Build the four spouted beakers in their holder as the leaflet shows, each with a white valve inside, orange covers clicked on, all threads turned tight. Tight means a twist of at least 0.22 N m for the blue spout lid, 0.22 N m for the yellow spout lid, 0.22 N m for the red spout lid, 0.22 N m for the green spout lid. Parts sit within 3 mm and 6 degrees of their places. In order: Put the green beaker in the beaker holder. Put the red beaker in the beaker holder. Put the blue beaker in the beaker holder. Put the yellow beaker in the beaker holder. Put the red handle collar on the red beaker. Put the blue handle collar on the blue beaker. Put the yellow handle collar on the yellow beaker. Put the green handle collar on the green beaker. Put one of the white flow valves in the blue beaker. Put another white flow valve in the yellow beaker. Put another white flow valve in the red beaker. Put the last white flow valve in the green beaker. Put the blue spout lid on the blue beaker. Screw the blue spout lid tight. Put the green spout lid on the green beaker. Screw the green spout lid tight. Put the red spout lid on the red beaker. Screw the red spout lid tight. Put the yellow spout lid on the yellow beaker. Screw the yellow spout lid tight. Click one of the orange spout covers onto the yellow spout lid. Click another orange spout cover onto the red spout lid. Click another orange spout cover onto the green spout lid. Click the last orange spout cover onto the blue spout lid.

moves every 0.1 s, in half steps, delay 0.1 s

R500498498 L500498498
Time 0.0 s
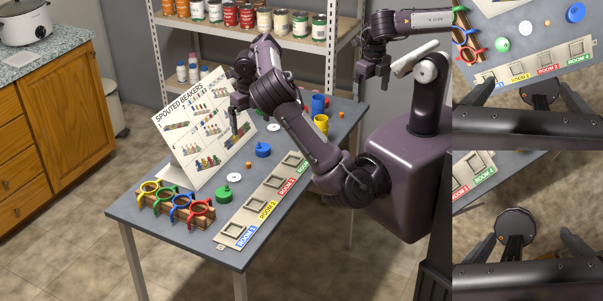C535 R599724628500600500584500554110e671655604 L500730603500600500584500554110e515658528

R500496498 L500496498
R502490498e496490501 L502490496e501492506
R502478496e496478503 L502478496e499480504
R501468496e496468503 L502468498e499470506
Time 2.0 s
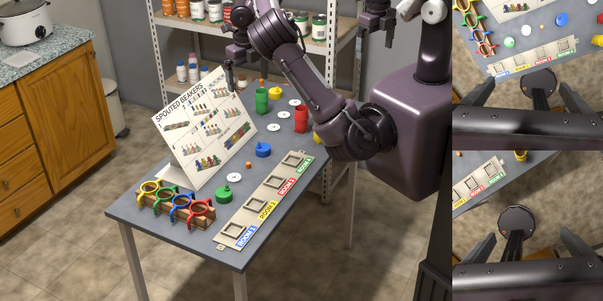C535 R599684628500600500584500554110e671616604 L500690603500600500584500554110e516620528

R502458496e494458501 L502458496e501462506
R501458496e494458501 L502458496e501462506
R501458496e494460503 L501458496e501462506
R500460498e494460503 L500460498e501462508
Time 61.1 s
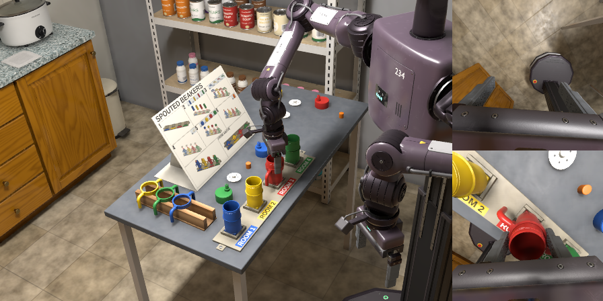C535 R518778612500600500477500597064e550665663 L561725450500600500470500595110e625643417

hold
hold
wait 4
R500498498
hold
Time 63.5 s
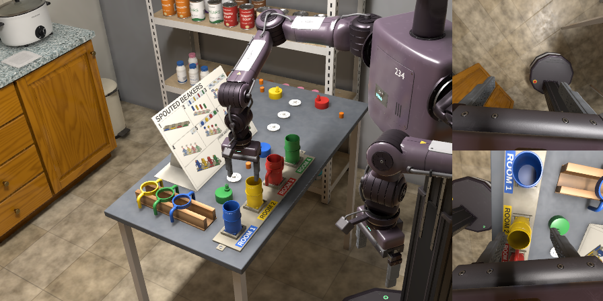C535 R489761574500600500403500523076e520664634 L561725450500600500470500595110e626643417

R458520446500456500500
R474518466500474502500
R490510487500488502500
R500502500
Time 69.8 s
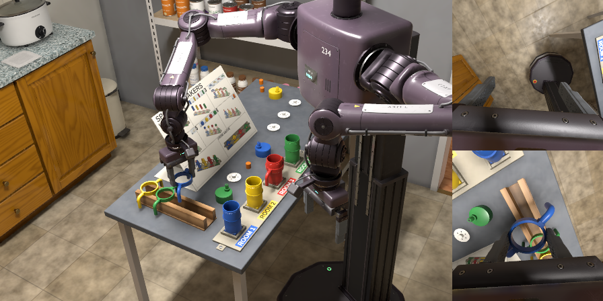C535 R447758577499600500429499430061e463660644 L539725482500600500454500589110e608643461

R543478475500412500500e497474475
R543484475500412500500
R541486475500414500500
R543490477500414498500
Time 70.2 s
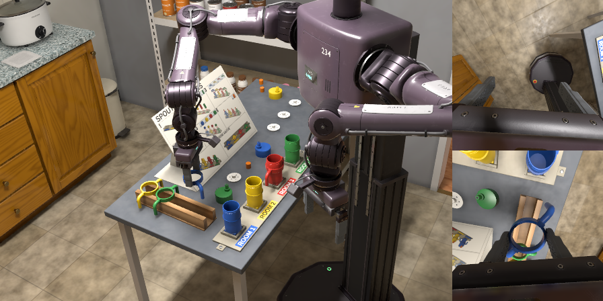C535 R456754571499600500488499401061e463655639 L539725482500600500454500589110e608643461

R543492477500412500500
R541494475500412500500e501478462
R543494475500412500500
R545496475500414500500
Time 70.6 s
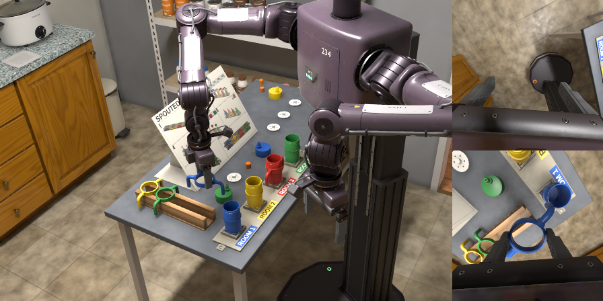C535 R465753565500600500552500415061e463651632 L539725482500600500454500589110e608644461

R546500474500414500500
R546506474498412500500
R546514474498412500500
R543526475500416500500
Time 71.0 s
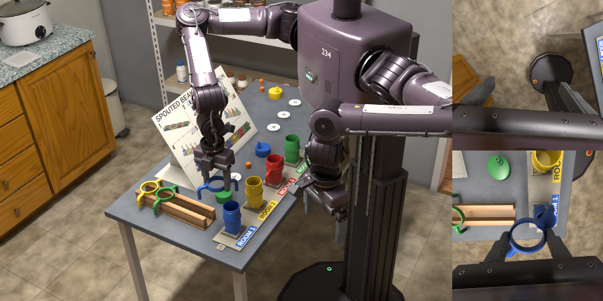C535 R474753560500600500591500458061e463649625 L539725482500600500454500589110e608644461

R537536478500422500500e509504445
R524538487500440500500
R513534496498458500500
R506520503498478500500
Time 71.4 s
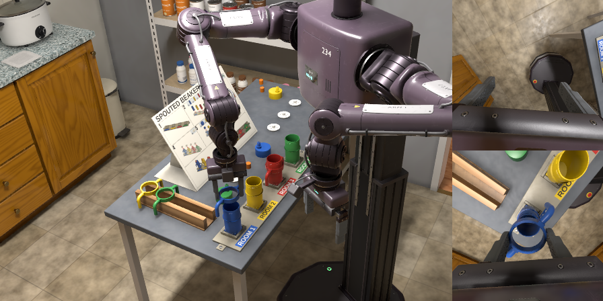C535 R482761555500600500599500517061e465650614 L539725482500600500454500589110e608643461

hold
hold
hold
R500514500
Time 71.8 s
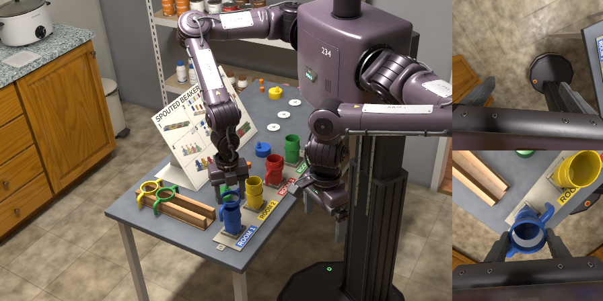C535 R482763555500600500597500523061e465651614 L539725482500600500454500589110e608643461

R500530500
R500536502
R499534504500500500500
R501534504
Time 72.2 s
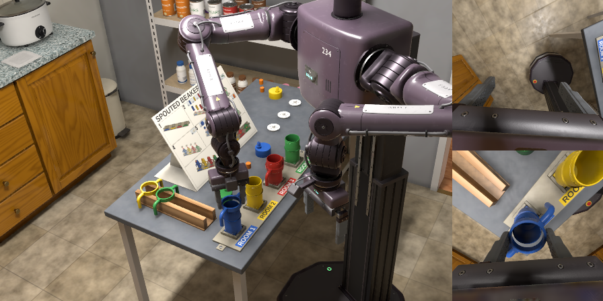C535 R482768554500600500597500523061e465654612 L539725482500600500454500589110e608643461

R502532502
R502532502e501534494
R502528502e500536502 Le496496499
R501516504e499522506
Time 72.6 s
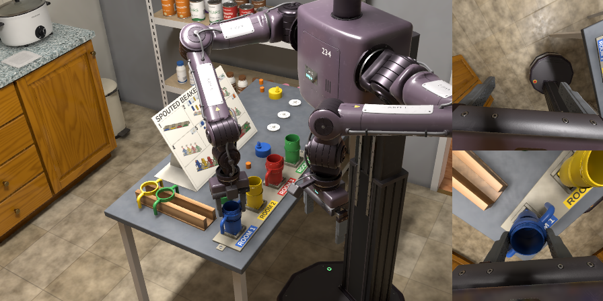C535 R482776554500600500597500523061e465660611 L539725482500600500454500589110e608644461

Re500510502
hold
hold
R500498502500500500512
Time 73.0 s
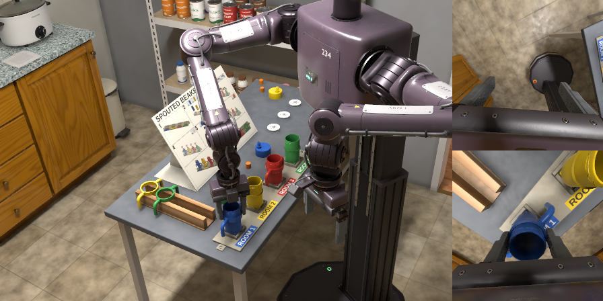C535 R482778555500600500597500523060e465663612 L539725482500600500454500589110e608644461

hold
hold
hold
hold
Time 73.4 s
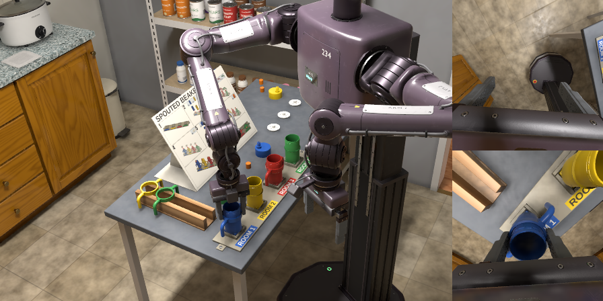C535 R482778555500600500597500523070e465663612 L539725482500600500454500589110e608644461

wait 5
R501500504
hold
hold
R499498504
hold
R502494502
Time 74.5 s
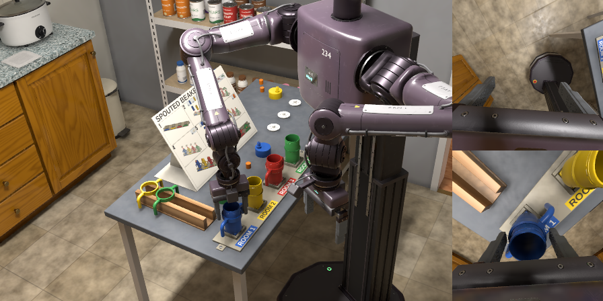C535 R481778555500600500597500523072e465663612 L539725482500600500454500589110e608644461

R502478502
R500454502500500500503
R498422504
R491404511
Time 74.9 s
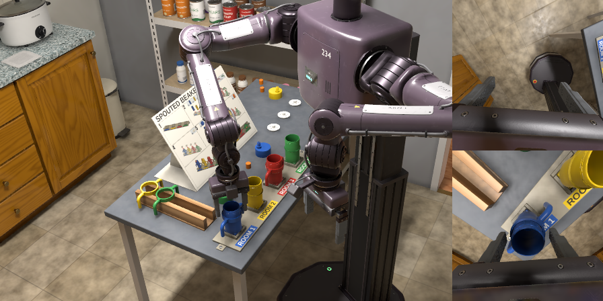C535 R481773555500600500597500523072e465660613 L539725482500600500454500589110e608644461

R455426535
R420462558
R403492568500502500500e493482568
R396506570e497490556
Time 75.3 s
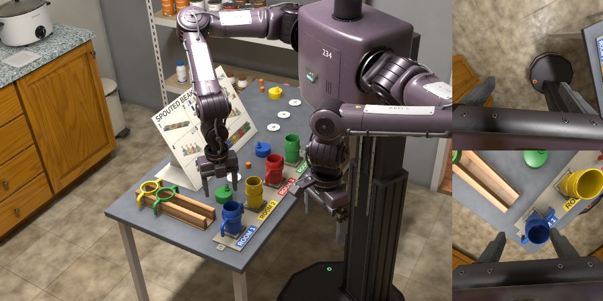C535 R469758563500600500597500523075e463649629 L539725482500600500454500589110e608643461

R399510568e500494550
R401512568500502500500
R401510568e501516542
R400510570e500524532
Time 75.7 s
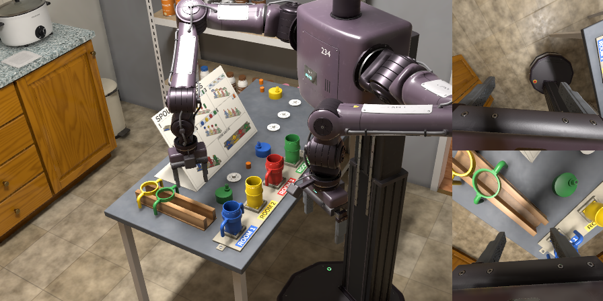C535 R446760578500600500598500521075e463650640 L539725482500600500454500589110e608643461

R402512570500502500500e501522524
R401512568e500530514
R403512566e498532504
R410514561500502502500e497532492
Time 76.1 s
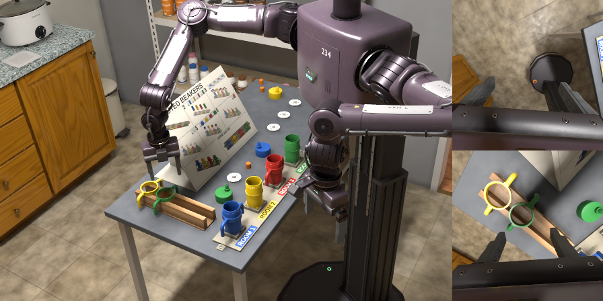C535 R427763591501600500598499521075e463654644 L539725482500600500454500589110e608644461

R436520544e496530481
R462522529e497526479
R482512514
hold
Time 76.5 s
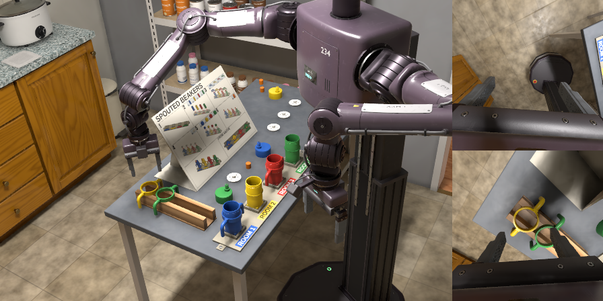C535 R411768602501600500598499520075e463660642 L539725482500600500454500589110e608643461

hold
hold
hold
hold
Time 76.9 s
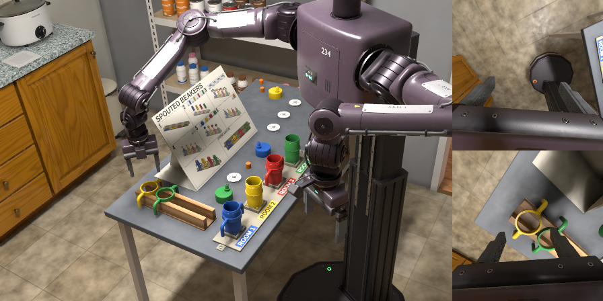C535 R411768601500600500598500520075e463660642 L539725482500600500454500589110e608643461

R502498500
hold
R504498501
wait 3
R504518501500502500500
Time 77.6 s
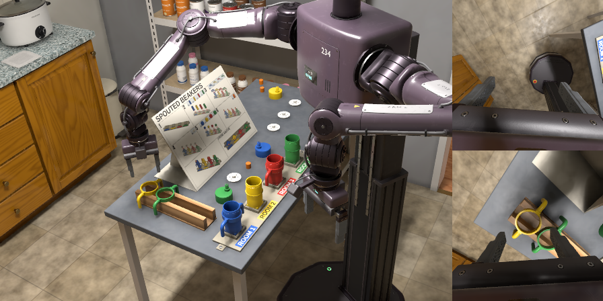C535 R411768601500600500598500520075e463660642 L539725482500600500454500589110e608643461

R506540501500504500500
R506560503
R502568502
R504558501
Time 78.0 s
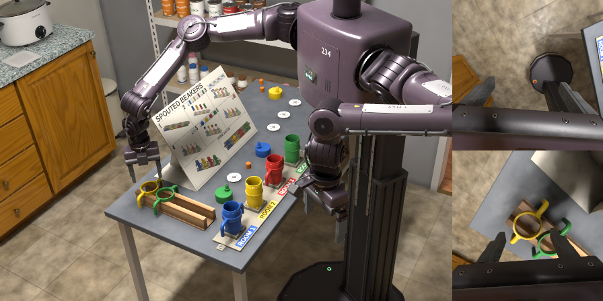C535 R412778601500600500598500518075e463668637 L539725482500600500454500589110e608643461

R504536502
R502514502
R502502502
hold
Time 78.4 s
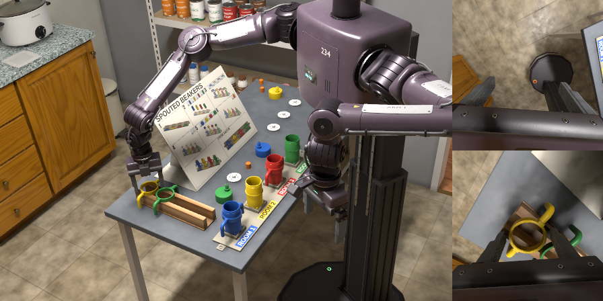C535 R412785601500600500598500518075e463671636 L539725482500600500454500589110e608643461

R504498502500500500480
hold
hold
R502498500
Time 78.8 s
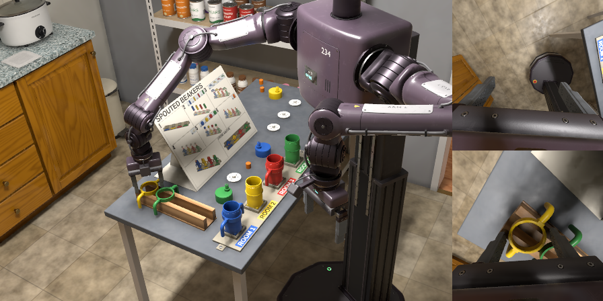C535 R412785601500600500598500518067e463671636 L539725482500600500454500589110e608643461

hold
hold
R502498502500500500494
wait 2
R504478502
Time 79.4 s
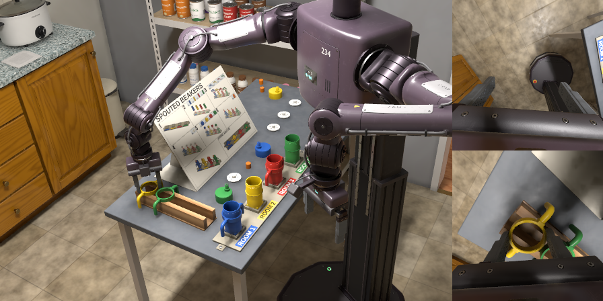C535 R412785601500600500598500518061e463671635 L539725482500600500454500589110e608643461

R504452502
R502422502
R504400502
R502384502
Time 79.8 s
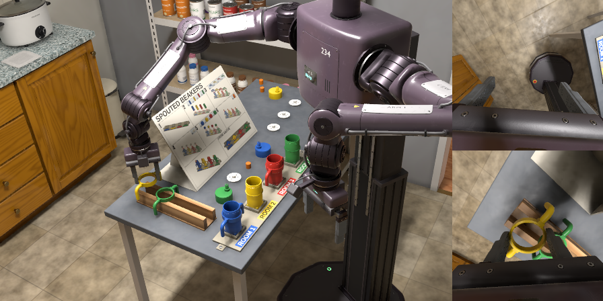C535 R412772601500600500598500518061e463665640 L539725482500600500454500589110e608643461

R502380502
R502380500
R504380501
R508382501
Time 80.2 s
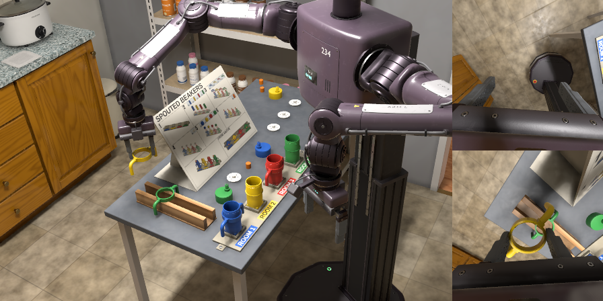C535 R412746601500600500598500518061e464651647 L539725482500600500454500589110e608643461

R516392500
R556436491
R595486482e514482534
R611518480500498500500e514486532
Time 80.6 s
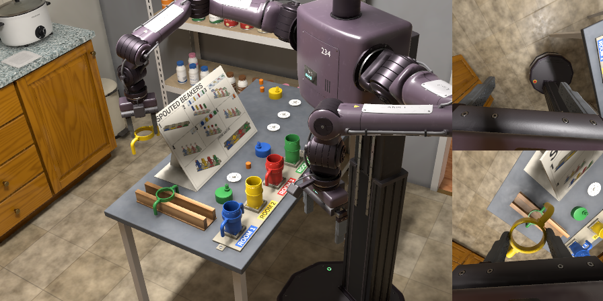C535 R423729599500600500598500518061e468641655 L539725482500600500454500589110e608643461

R615532480e509500525
R613538480e502514514
R612540478500498498500e497518506
R610540478e494518497
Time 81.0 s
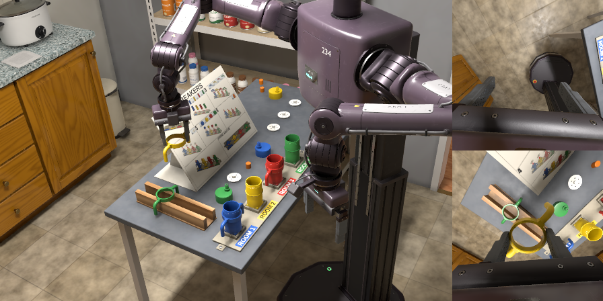C535 R445736595500600500598500519061e469641660 L539725482500600500454500589110e608643461

R611538480500498500500e493514493
R611538480498498500500e490514481
R611538480e485524472
R611538480500498498500e481530459
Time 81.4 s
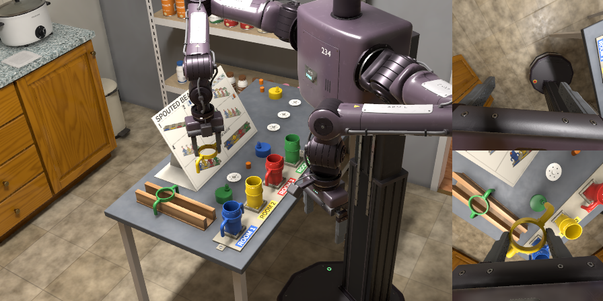C535 R472745589500600500598500521061e467646656 L539725482500600500454500589110e608643461

R609538480
R605540481500498500500
R597540482
R574536487498498500500
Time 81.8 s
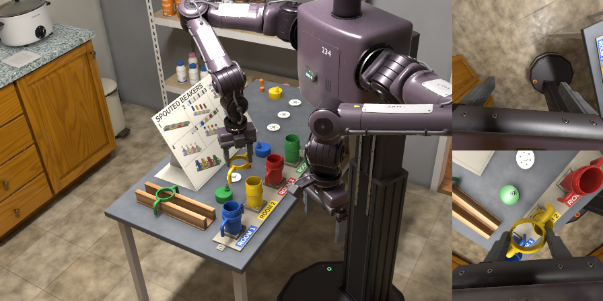C535 R492753585500600501598500522061e464651647 L539725482500600500454500589110e607643461

R547530494
R520518501
hold
hold
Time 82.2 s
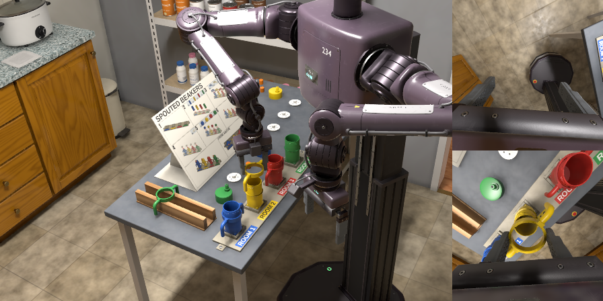C535 R501759583500600500597500523061e462657638 L539725482500600500454500589110e608643461

hold
hold
hold
R500520502
R500542502
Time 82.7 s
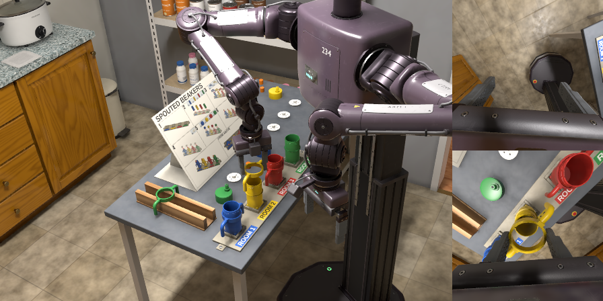C535 R500759583500600500597500523061e462658637 L539725482500600500454500589110e608643461

R500550502
R500548502e500522488
R500544502e502522488
R500538502e501520492
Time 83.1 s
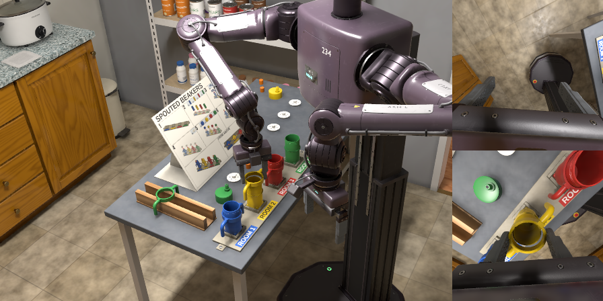C535 R500770583500600500597500523061e462664635 L539725482500600500454500589110e608643461

R502534502e503522494
R501532504e503520494
R501520504e501510496
Re500504502
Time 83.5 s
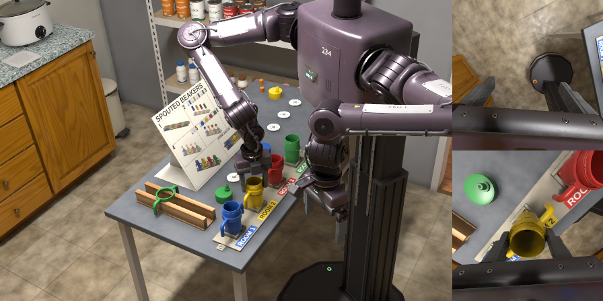C535 R500778583500600500597500523061e463668634 L539725482500600500454500589110e608643461

hold
hold
R500500502500500500512
hold
hold
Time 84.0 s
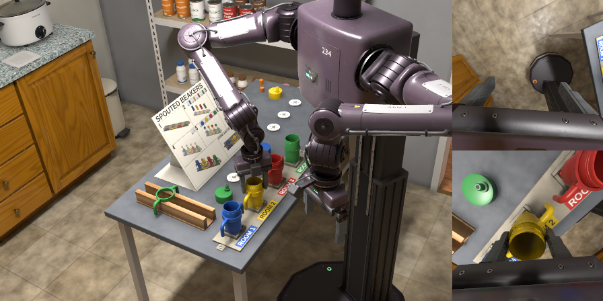C535 R500778583500600500597500523061e463668634 L539725482500600500454500589110e608643461

hold
hold
hold
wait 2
R502476502
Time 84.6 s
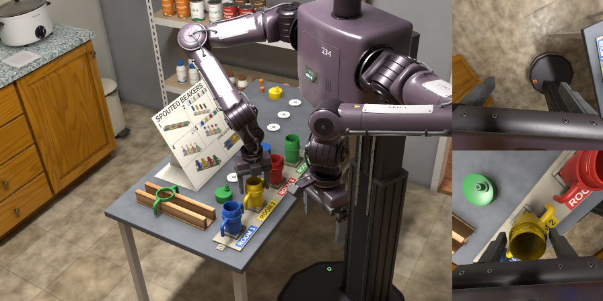C535 R500778583500600500597500523073e463668634 L539725482500600500454500589110e608643461

R502448502500500500503
R498416502
R485400504
R442430511
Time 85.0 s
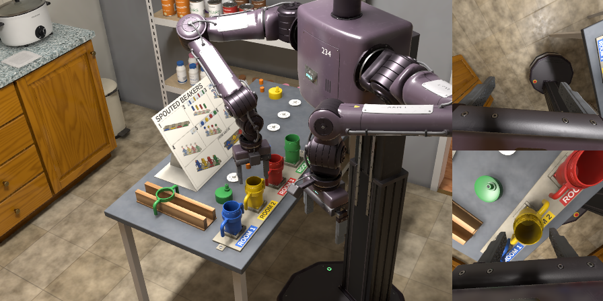C535 R498761583500600500597500523076e462658638 L539725482500600500454500589110e608643461

R399474516500502500500
R377506517e509484554
R375520516500502500500e506492529
R375524516500502500500
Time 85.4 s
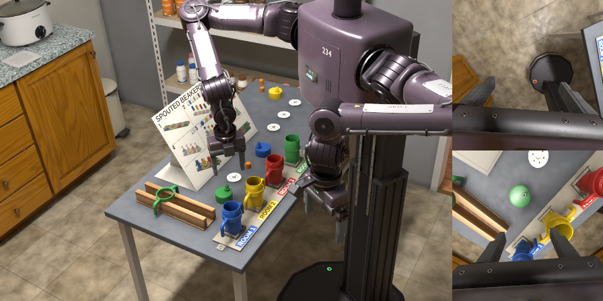C535 R477760586501600500598500522076e464654648 L539725482500600500454500589110e607643461

R377524515500504500500
R381526517
R379526515500502502500
R381528515500502502500
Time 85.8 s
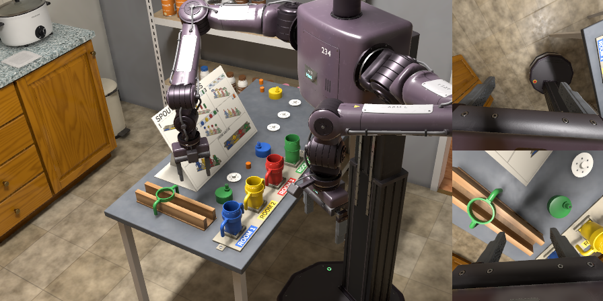C535 R447766589501600500598499519076e464656649 L539725482500600500454500589110e608643461

R389528514
R418528512500502502500
R447526507
R477516503
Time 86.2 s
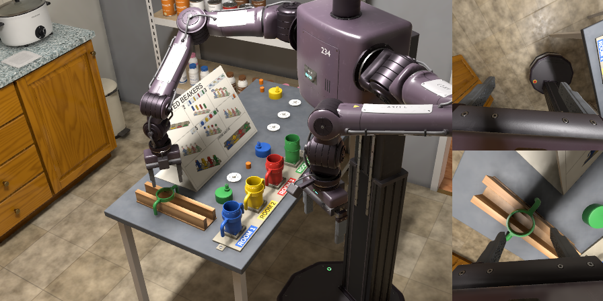C535 R427773591501600500598499518076e463660642 L539725482500600500454500589110e608643461

hold
R504498502
hold
hold
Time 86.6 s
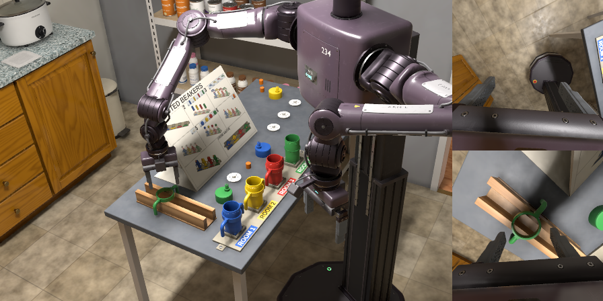C535 R427773591500600500598500518076e463661641 L539725482500600500454500589110e608643461

hold
R500512500
R500526502
R500538502
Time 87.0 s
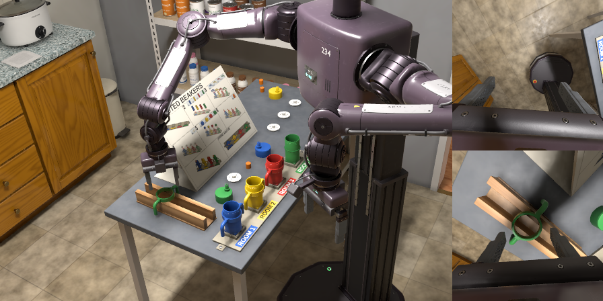C535 R426777591500600500598500518076e463662640 L539725482500600500454500589110e608643461

R498544502
R500538500500498500500
R502524502
R502510502
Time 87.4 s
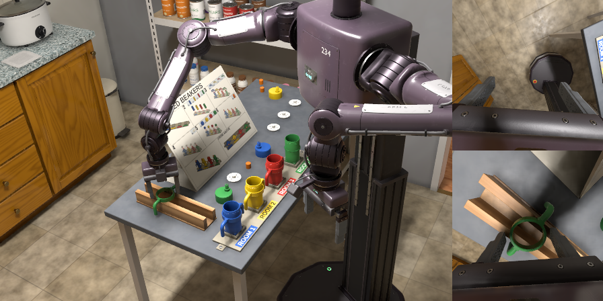C535 R426785591501600500598499519076e463667637 L539725482500600500454500589110e608643461

hold
R502498502
R502498502500500500480
hold
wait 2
